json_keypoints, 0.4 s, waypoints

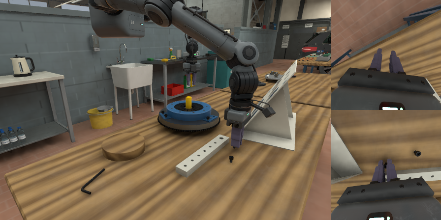R 581 -424 889, 0 0 -100, -42 -91 0, 11. L 365 123 977, -1 0 -100, 92 38 0, 25. Base. Camera 484 -1049 1218, -22 92 -33, 97 23 -2
{"right": {"points": [580.6, -423.6, 1008.8, 587.2, -409.7, 888.7, 574.1, -438.4, 888.8]}, "left": {"points": [366.1, 122.7, 1097.0, 386.2, 131.1, 976.9, 344.7, 114.1, 977.1]}, "base": [0.0, 0.0, 0.000]}

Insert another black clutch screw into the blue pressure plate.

{"right": {"points": [552.1, -361.4, 1083.8, 555.2, -351.7, 963.8, 549.9, -371.4, 963.8]}, "left": {"points": [366.2, 122.3, 1097.1, 386.3, 130.8, 977.0, 344.9, 113.7, 977.2]}}
